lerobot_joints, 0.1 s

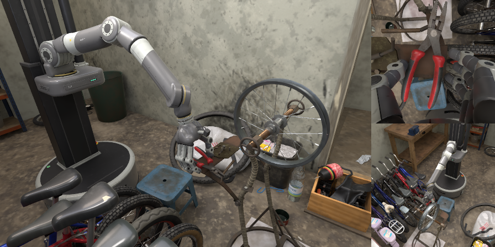R joints -19 72 -24 61 26 44 73, 831 98 573, 27 5 -96, -13 -99 -9, 97, tips 0 -66 175, 30 39 178, 0 53 178, -30 39 178. Torso joints 576. Camera 1278 -492 1125, -58 68 -46, 78 63 -6
{"j1.pos": -19.1, "j2.pos": 71.7, "j3.pos": -24.1, "j4.pos": 60.9, "j5.pos": 25.9, "j6.pos": 44.1, "j7.pos": 73.2, "grip.pos": 63, "thumb_x.pos": 0.0, "thumb_y.pos": -66.4, "thumb_z.pos": 175.2, "index_x.pos": 30.3, "index_y.pos": 39.4, "index_z.pos": 178.0, "middle_x.pos": 0.0, "middle_y.pos": 53.4, "middle_z.pos": 178.0, "ring_x.pos": -30.3, "ring_y.pos": 39.3, "ring_z.pos": 178.0, "t1.pos": 576.4}

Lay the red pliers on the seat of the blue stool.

{"j1.pos": -18.8, "j2.pos": 71.7, "j3.pos": -24.2, "j4.pos": 60.9, "j5.pos": 25.8, "j6.pos": 44.1, "j7.pos": 73.0, "grip.pos": 62, "thumb_x.pos": 0.0, "thumb_y.pos": -64.8, "thumb_z.pos": 175.7, "index_x.pos": 30.3, "index_y.pos": 34.4, "index_z.pos": 178.0, "middle_x.pos": 0.0, "middle_y.pos": 53.6, "middle_z.pos": 177.9, "ring_x.pos": -30.3, "ring_y.pos": 34.3, "ring_z.pos": 178.0, "t1.pos": 576.4}
